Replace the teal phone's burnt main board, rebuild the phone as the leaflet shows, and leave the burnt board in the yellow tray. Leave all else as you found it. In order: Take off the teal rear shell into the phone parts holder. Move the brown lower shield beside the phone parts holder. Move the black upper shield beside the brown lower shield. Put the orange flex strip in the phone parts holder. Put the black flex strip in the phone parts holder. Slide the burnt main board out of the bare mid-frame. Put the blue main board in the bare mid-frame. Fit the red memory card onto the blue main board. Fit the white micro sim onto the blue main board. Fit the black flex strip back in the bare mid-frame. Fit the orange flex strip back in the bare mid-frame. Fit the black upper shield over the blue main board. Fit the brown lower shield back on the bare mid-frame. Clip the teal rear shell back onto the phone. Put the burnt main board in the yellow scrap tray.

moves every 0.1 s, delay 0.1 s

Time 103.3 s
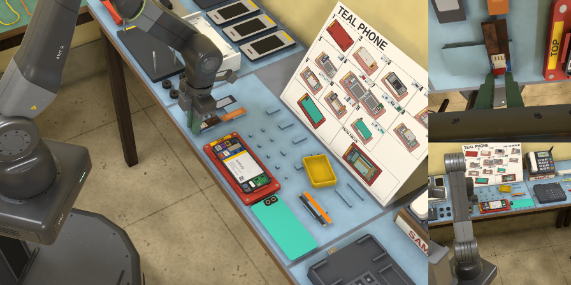C550 R489772489488599493549500413014e444638482

hold
R500494499
R501490496500500501496
R507490486499500502509
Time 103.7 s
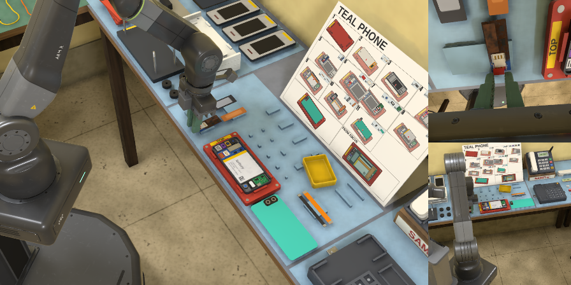C550 R489771489488599493549500413014e443638482

R514492475498500504500
R520493467497500505500
R522492464496500506500
R521493465496500505500
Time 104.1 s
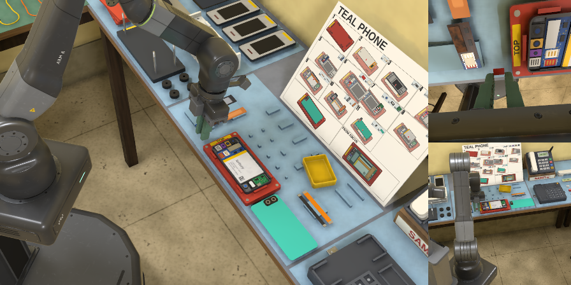C550 R496767477482598490549500413015e447638477

R518495468497500505500
R514498475498500504500
R510500482498500502500
R504500490
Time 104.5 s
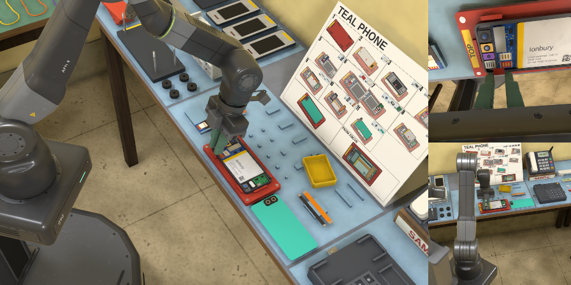C550 R503766465475596487549501413015e454642471

hold
hold
hold
R498504499500497500500
